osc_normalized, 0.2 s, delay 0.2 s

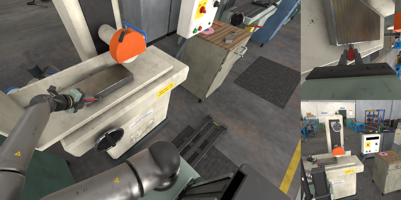R 514 55 78, 27 -67 -69, -1 -72 69, 20. Base. Camera -12 100 617, 45 -41 -79, -67 -74 0

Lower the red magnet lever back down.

[0.002, -0.051, 0.030, 0.234, -0.007, -0.004, 0.83, 0.000, 0.000, 0.000]
